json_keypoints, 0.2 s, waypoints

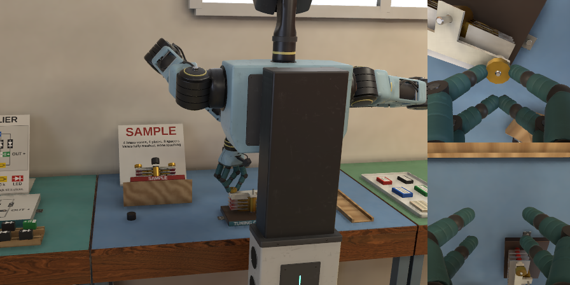R 344 -241 158, 0 9 -100, -100 -1 0, 50, tips 18 -33 131, 19 33 131, -19 33 131, -19 -33 131. L 306 75 98, 8 3 -100, -39 92 0, 20, tips 19 17 131, 19 -19 131, -19 -6 126, -19 6 126. Base. Camera -1187 435 666, 95 -19 -26, -19 -98 2
{"right": {"points": [343.6, -251.2, 277.1, 379.0, -240.5, 157.7, 308.9, -240.9, 157.5], "thumb": [18.5, -33.1, 130.5], "index": [18.6, 33.1, 130.9], "middle": [-18.6, 33.0, 130.8], "ring": [-18.6, -33.1, 130.7]}, "left": {"points": [296.0, 70.8, 217.9, 297.8, 93.3, 98.3, 313.4, 56.5, 98.3], "thumb": [19.1, 17.4, 130.5], "index": [18.6, -18.8, 131.1], "middle": [-18.6, -5.7, 126.1], "ring": [-18.6, 5.9, 126.1]}, "base": [0.0, 0.0, 0.000]}

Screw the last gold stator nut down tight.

{"right": {"points": [343.5, -251.1, 277.4, 378.9, -240.4, 158.0, 308.8, -240.8, 157.8], "index": [18.6, 33.2, 131.0], "middle": [-18.6, 33.1, 130.9], "ring": [-18.6, -33.2, 130.8]}, "left": {"points": [296.7, 67.6, 218.6, 307.3, 80.3, 99.1, 306.8, 54.8, 99.0], "thumb": [18.8, 4.2, 125.2], "index": [18.6, 4.4, 121.2], "middle": [-18.6, 2.5, 121.9], "ring": [-18.6, -2.3, 121.9]}, "base": [0.1, 0.1, 0.000]}
